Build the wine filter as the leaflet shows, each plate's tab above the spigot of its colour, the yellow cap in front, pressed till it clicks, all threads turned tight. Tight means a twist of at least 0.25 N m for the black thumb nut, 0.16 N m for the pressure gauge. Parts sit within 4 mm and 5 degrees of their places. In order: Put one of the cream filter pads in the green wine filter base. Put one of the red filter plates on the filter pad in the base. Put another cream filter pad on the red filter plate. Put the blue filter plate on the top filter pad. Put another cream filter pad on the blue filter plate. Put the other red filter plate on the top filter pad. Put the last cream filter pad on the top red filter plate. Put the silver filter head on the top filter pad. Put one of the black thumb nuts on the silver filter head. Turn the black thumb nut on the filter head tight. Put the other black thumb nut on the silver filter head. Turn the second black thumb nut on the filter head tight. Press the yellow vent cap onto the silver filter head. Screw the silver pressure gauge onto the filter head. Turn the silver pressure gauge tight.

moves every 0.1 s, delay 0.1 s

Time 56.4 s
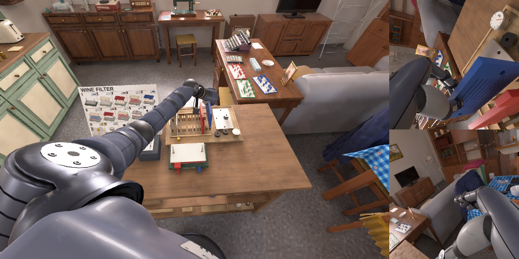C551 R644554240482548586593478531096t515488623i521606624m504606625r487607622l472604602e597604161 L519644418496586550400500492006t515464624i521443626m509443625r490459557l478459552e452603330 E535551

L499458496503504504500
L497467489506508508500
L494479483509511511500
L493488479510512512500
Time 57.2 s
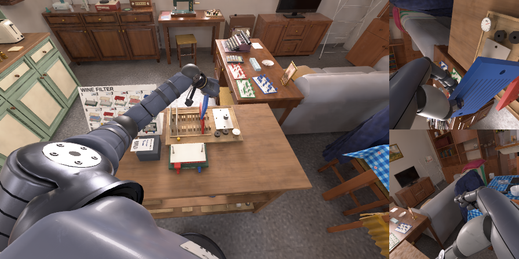C551 R644554240482548586593478531096t515488623i521606624m504606625r487607622l472604602e597604161 L515626406491572569404474514006t515464624i521443626m509443625r490458556l478458551e437600329 E535551

L490505475510512512500
L490506474510511511500
L489508474510511511500t503465482m499515492e480502490
L489509474509511512500
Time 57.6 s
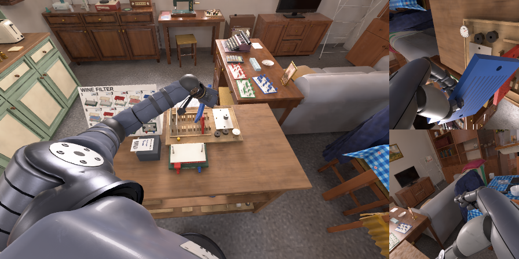C551 R644554240482548586593478531096t515488623i521606624m504606625r487607622l472604602e597604161 L511627396492559580414455524005t516464624i520442626m506444625r490457556l478458551e428601325 E535551

L489510473509512512500
L489510473510512512500m497517491
L489512473510511512500
L489512473510511511500m498516491
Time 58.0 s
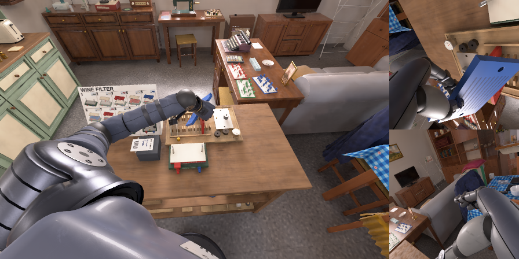C551 R644554240482548586593478531096t515488623i521606624m504606625r487607622l472604602e597604161 L506631385498546589428437531005t515464624i520442626m504444625r490457556l478458551e419599321 E535551

L488513473510512511500i500521490m504509495
L488514473510512512500t501465482m505508496
L488514473510511512500
L488515473510511512500t501466482i498517492m500515492
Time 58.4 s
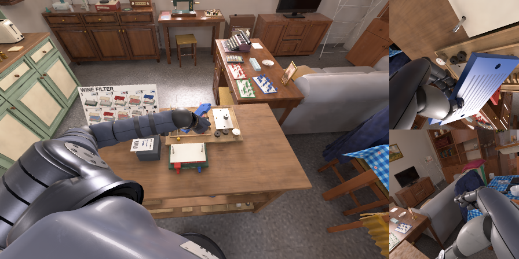C551 R644554240482548586593478531096t515488623i521606624m504606625r487607622l472604602e597604161 L502637373507533594446422531006t515463624i523443625m506442625r490457556l478458551e411598317 E535551

L487516473510511512500i498515494m499518491
L487516473510511512500
L487517474510511511500
L488517474511512511500t502467483i496513495m496520489
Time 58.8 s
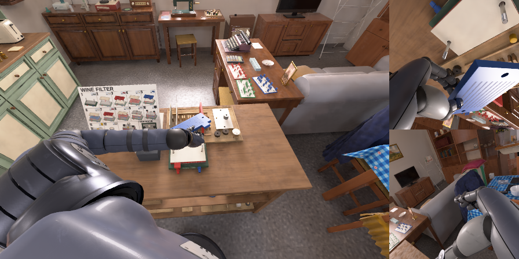C551 R644554240482548586593478531096t515488623i521606624m504606625r487607622l472604602e597604161 L497643362518521596465410526005t515463624i526444625m510441626r490457556l478458551e405596312 E535551

L488518475511512512500m495521488
L488519476510511512500
L489520478510511511500i496515494m499518491
L490521481510511511500
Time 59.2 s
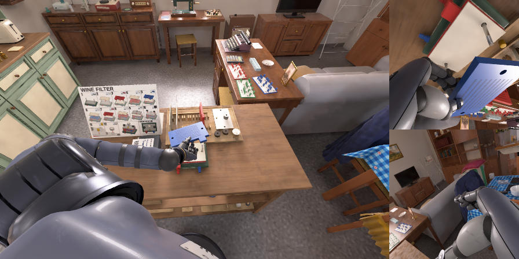C551 R644554240482548586593478531096t515488623i521606624m504606625r487607622l472604602e597604161 L492651352532511594485402516006t515463624i524442626m505442625r490457556l478458551e402597307 E535551

L493519486509509510500i497516493m501516492
L495515492506507507500i497518493m503514493
L498509496504504504500
Li496516493m498518490
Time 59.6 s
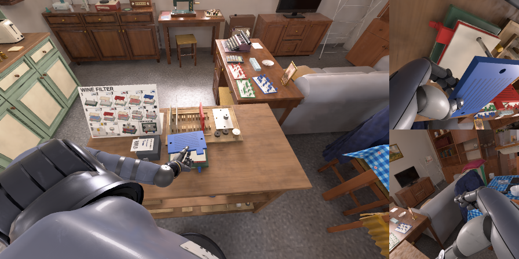C551 R644554240482548586593478531096t515488623i521606624m504606625r487607622l472604602e597604161 L490658346543505590499400506006t515463624i525443626m507442626r490457556l478458551e401598305 E535551

L500501499
L499500500500500500500m496520489
hold
L500499500499501499500
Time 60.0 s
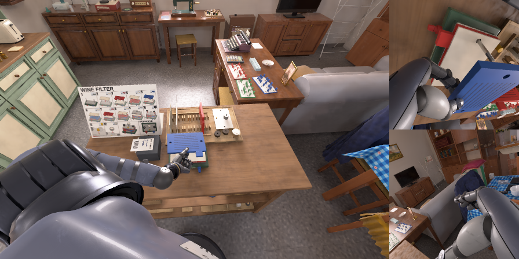C551 R644554240482548586593478531096t515488623i521606624m504606625r487607622l472604602e597604161 L490659346543505590500400505006t515463624i524443626m508442625r490457556l478458551e401599305 E535551

L501500500498501498500t503466483m498518490
L501500500497502497500
L500500500497502497500
L500501500497503497500
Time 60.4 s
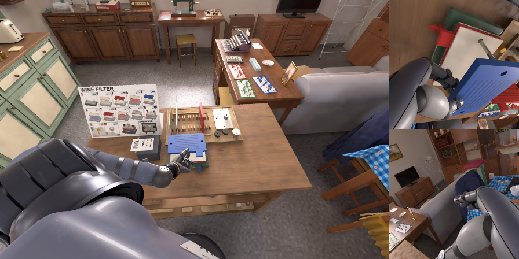C551 R644554240482548586593478531096t515488623i521606624m504606625r487607622l472604602e597604161 L490659346545506589496400509006t515463624i524443626m508442625r490457556l478458551e400596305 E535551

L500502500496503496500
L500504500497502497500t503466483m497519490
L500506500
L501506500
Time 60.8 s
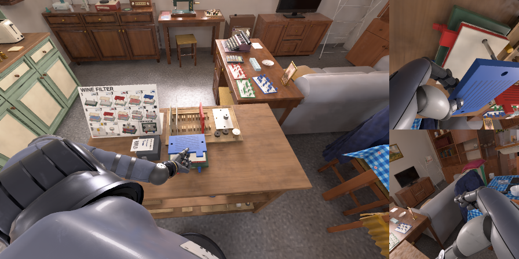C551 R644554240482548586593478531096t515488623i521606624m504606625r487607622l472604602e597604161 L490660346548508587493401514006t515463624i524442626m505442625r490457556l478458551e399595306 E535551

L500503501t504466483i497517493m501515492
L501501501m502514493
L501500500
L501500499
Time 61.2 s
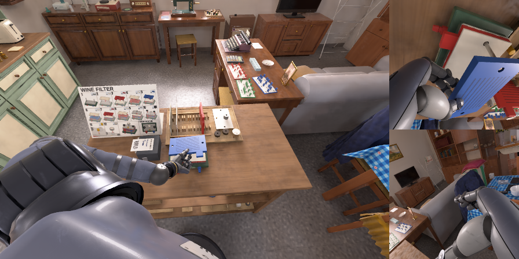C551 R644554240482548586593478531096t515488623i521606624m504606625r487607622l472604602e597604161 L491662346548508587493401514006t515463624i524442626m503443625r490457556l478458551e400596306 E535551

L500500498
L500501497
L499501498t502466483m501515492
L499500500
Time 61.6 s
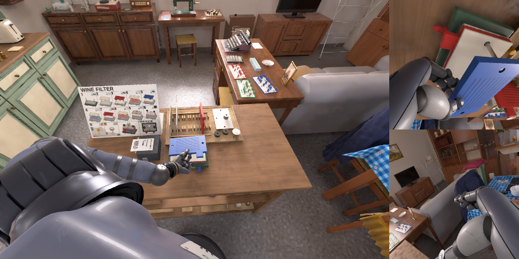C551 R644554240482548586593478531096t515488623i521606624m504606625r487607622l472604602e597604161 L491662345548508587493401514006t515463624i524442626m504443625r490457556l478458551e400596305 E535551

L499500501
L499501501
L500503501
L501504500
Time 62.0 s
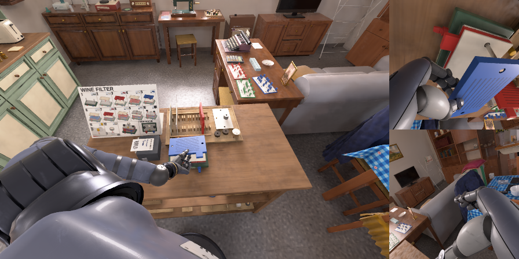C551 R644554240482548586593478531096t515488623i521606624m504606625r487607622l472604602e597604161 L490663346548508587493401514006t515463624i524442626m505443625r490457556l478458551e400596305 E535551

hold
hold
hold
L500507500498500500500
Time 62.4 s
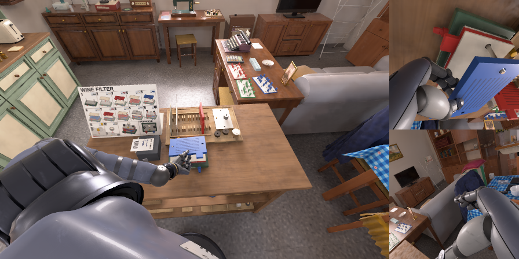C551 R644554240482548586593478531096t515488623i521606624m504606625r487607622l472604602e597604161 L491664346548508587493401514006t515463624i524442626m505443625r490457556l478458551e400597305 E535551

L500515500496500500500
L500519500495500499500
L500517499495500499500
L500510499
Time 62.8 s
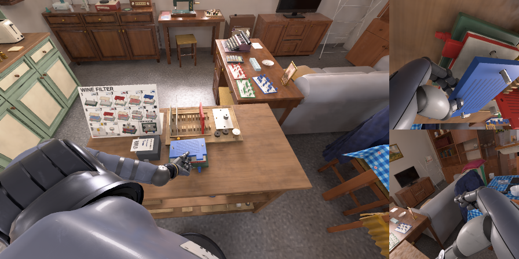C551 R644554240482548586593478531096t515488623i521606624m504606625r487607622l472604602e597604161 L491670346548513587492402519006t515463624i524443626m505442625r490457556l478458551e401598305 E535551

hold
hold
Lm500517491
L500500499499500500500t501474489i497513495m500513494
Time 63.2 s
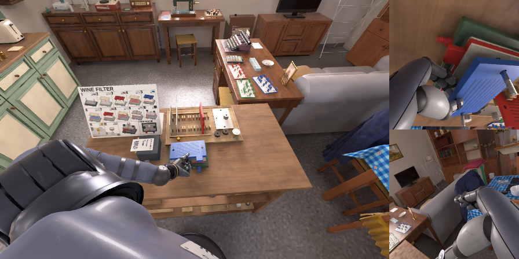C551 R644554240482548586593478531096t515488623i521606624m504606625r487607622l472604602e597604161 L491672346549514586492403521006t515463624i524443626m504442625r490457556l478458551e402599305 E535551

Lt500491497i499504498m501504498
L500500498t501500500i500499500m502499500
Lt500502500i500498500m501498500
Lt500503500i500497500m500497500
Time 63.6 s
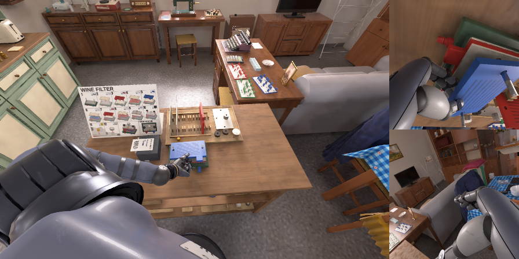C551 R644554240482548586593478531096t515488623i521606624m504606625r487607622l472604602e597604161 L491672346549515586492403522010t515465625i524441626m504440626r490457556l478458551e401599305 E535551

Lt500503500i500497500m500497500
hold
Lm500499499
hold
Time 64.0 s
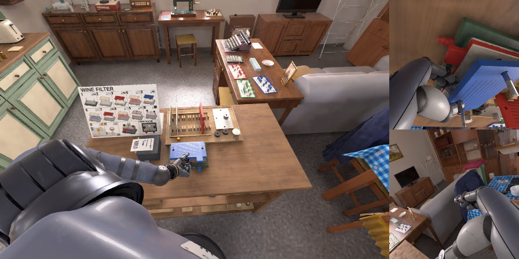C551 R644554240482548586593478531096t515488623i521606624m504606625r487607622l472604602e597604161 L491672346549515586492403522016t515468624i524438626m504436625r490457556l478458551e401599305 E535551

hold
L499500499
L497500491m500501500
L495500483500499500500m500502500
L494494482497496497500
L495487488494492494500i500501499
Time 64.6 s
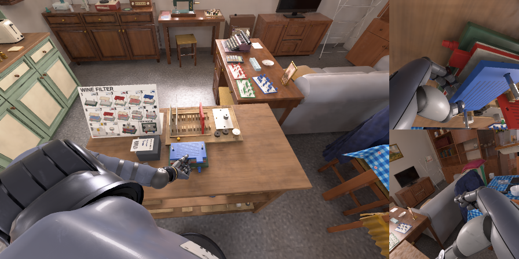C551 R644554240482548586593478531096t515488623i521606624m504606625r487607622l472604602e597604161 L489672341548515587491403522016t515468624i525437626m504437625r490457556l478458551e400598303 E535551

L496483501491489492500r500500501
L497483512490488491500m501500500r500501502l500501501
L498483521490487491500i499500500r500502506l501502505
L497485524489487491500m502500500r500501504l500502504
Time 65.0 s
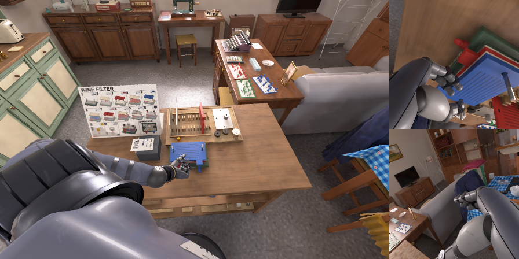C551 R644554240482548586593478531096t515488623i521606624m504606625r487607622l472604602e597604161 L487665343536522591475408532015t515468624i524438625m505438625r490458557l478459551e397593305 E535551

L497486525489487490500m501500500r500501506l501502506
L497486526489488490500r500501505
L496488528490488490500r500501505l501501504
L495489530490487491500r500500502
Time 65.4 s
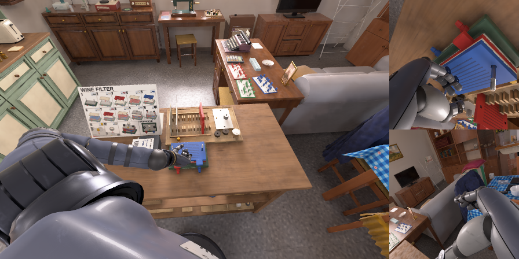C551 R644554240482548586593478531096t515488623i521606624m504606625r487607622l472604602e597604161 L485659354522533592456419539015t515468624i523438625m506438625r490460564l479461558e397587310 E535551

L495490530489487491500r500500501l500500501
L496489531489487490500
L495490531489487490500
L495491532490487491500
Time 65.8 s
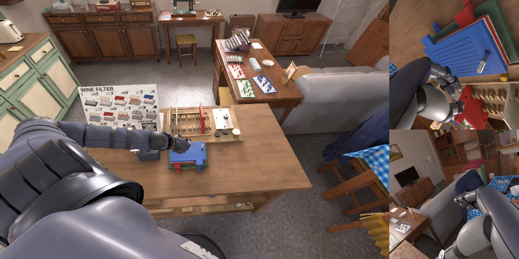C551 R644554240482548586593478531096t515488623i521606624m504606625r487607622l472604602e597604161 L483656366510545589438433541015t515468624i523438625m506438625r490460566l479461559e397581314 E535551

L495492532490488491500
L494493532489488490500
L494493532489487490500
L494494531489487491500
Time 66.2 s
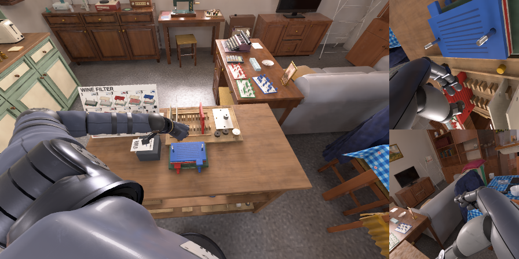C551 R644554240482548586593478531096t515488623i521606624m504606625r487607622l472604602e597604161 L480653380501558582422449537015t515468624i523438625m506438625r490460566l479461559e399578318 E535551

L495495531489487491500
L494496531490487490500
L494497531490487490500
L493497530489487490500
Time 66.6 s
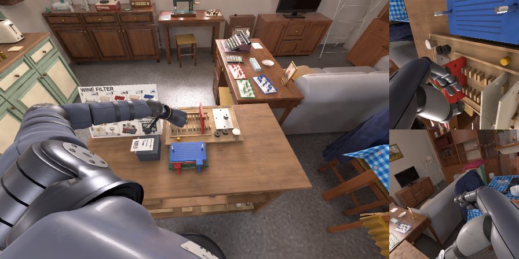C551 R644554240482548586593478531096t515488623i521606624m504606625r487607622l472604602e597604161 L477651393495570572410466527015t515468624i523438625m506438625r490460566l479461559e402579321 E535551

L494498530489487491500
L494500529490488491500
L494502528490488490500
L493504526489487490500
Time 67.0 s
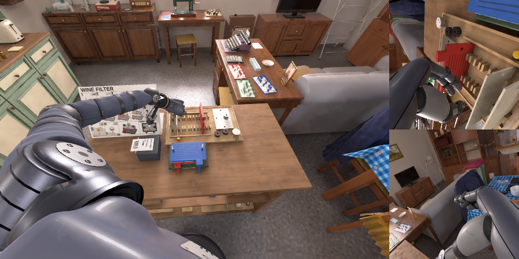C551 R644554240482548586593478531096t515488623i521606624m504606625r487607622l472604602e597604161 L474651405494581558402483514015t515468624i523438625m506438625r490460566l479461559e408584324 E535551

L494508524489487491500
L495511521490488492500
L496513514493490493500
L497511508495493495500
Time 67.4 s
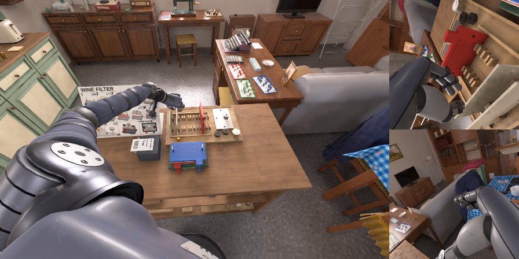C551 R644554240482548586593478531096t515488623i521606624m504606625r487607622l472604602e597604161 L472655414496590544400497497015t515468624i523438625m506438625r490460566l479461559e417589327 E535551

L499507503
hold
hold
L499500500500499500500
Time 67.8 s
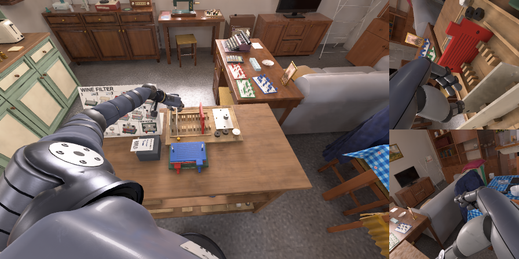C551 R644554240482548586593478531096t515488623i521606624m504606625r487607622l472604602e597604161 L472658415497591541400500493015t515468624i523438625m506438625r490460566l479461559e419591328 E535551

hold
hold
L500505500
L500511500
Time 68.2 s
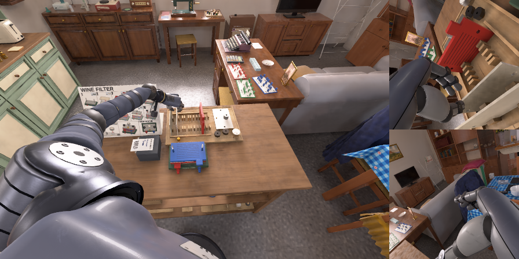C551 R644554240482548586593478531096t515488623i521606624m504606625r487607622l472604602e597604161 L471658415497591541400500492015t515468624i523438625m506438625r490460566l479461559e419591327 E535551

L500515500
L501514500
L500513500
L500512500
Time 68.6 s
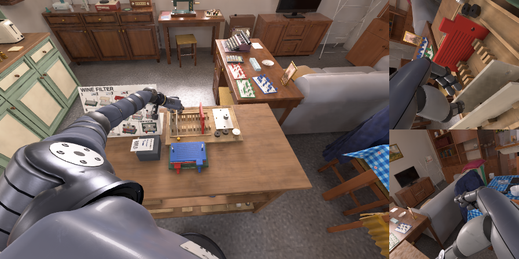C551 R644554240482548586593478531096t515488623i521606624m504606625r487607622l472604602e597604161 L471664415497591541400500492015t515468624i523438625m506438625r490460566l479461559e422594327 E535551

L500507499
hold
L500500500
hold
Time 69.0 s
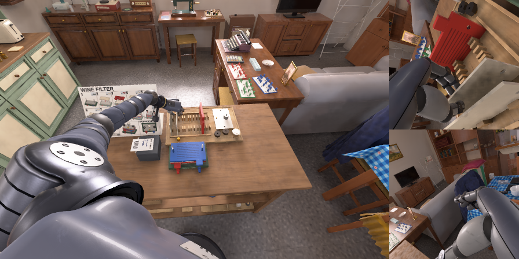C551 R644554240482548586593478531096t515488623i521606624m504606625r487607622l472604602e597604161 L471667415497591541400500492015t515468624i523438625m506438625r490460566l479461559e423595327 E535551

hold
Lt500496500i500503500m500504500
Lt500495500i500504500m500505500
Lt500495500i500504500m500505500
Lt500495500i500505500m500505500
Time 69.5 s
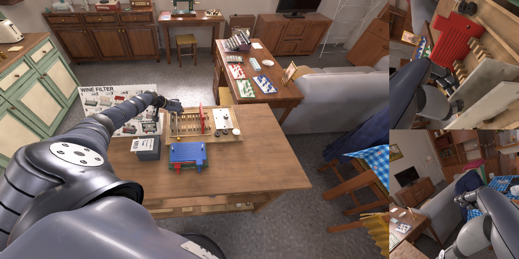C551 R644554240482548586593478531096t515488623i521606624m504606625r487607622l472604602e597604161 L471667415497591541400500492007t515464625i523441625m506443625r490460566l479461559e423595327 E535551

Lt500495500i500505500m500505500
Lt500495500i500505500m500505500
Lt500500499i500505500m500500499
Lt500494498i500501499m500502498
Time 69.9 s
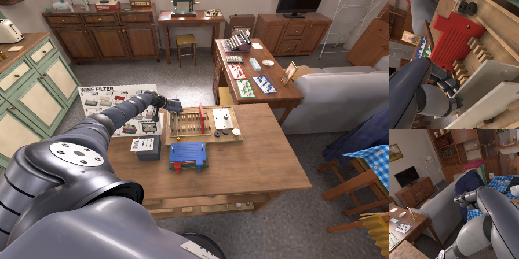C551 R644554240482548586593478531096t515488623i521606624m504606625r487607622l472604602e597604161 L471667415497591541400500492001t515462625i524446626m506446626r490460566l479461559e423595327 E535551

Lt501489496i499503498m500505497r500500498l500499498
Lt502483494i498505497m500507497r500500497l501500497
Li498507497m499507497l501499497
Lr500500497l501499497
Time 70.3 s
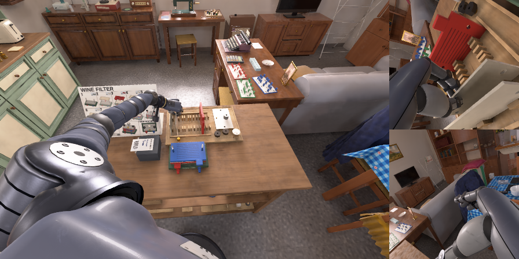C551 R644554240482548586593478531096t515488623i521606624m504606625r487607622l472604602e597604161 L471667415497591541400500492000t515460624i523446625m506446625r490460563l479461556e423595327 E535551

Lm499508497r500500497
Ll500500498
Lr500500497l500500498
L500498500
L500489500i499506498r500499497l500499498
L500478500
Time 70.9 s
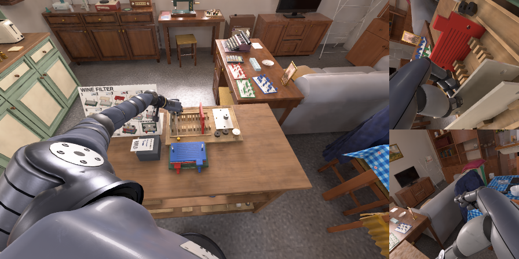C551 R644554240482548586593478531096t515488623i521606624m504606625r487607622l472604602e597604161 L471666415497591541400500492000t515460624i523446625m506446626r491460559l479460553e422594327 E535551

L499466500
L500459499r499499499l500499499
L500454499501500500500
L501455498502502502500
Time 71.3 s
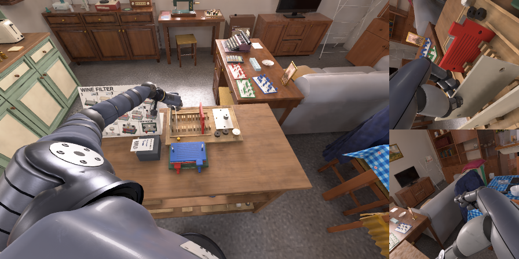C551 R644554240482548586593478531096t515488623i521606624m504606625r487607622l472604602e597604161 L472651415497591541400500492000t515460624i524445625m506446626r490459557l479459552e415587327 E535551

L504462494504506506500r500499499l500500499
L508472488507510509500
L511481483509512510500
L511488480510512511500
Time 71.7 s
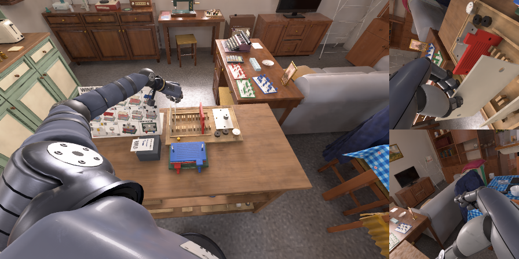C551 R644554240482548586593478531096t515488623i521606624m504606625r487607622l472604602e597604161 L474636412493587549400491502000t515460624i524445625m506446626r490458556l478458551e409579327 E535551

L512493478510512511500
L512496477509512511500
L511499475509512510500
L510501475509512510500
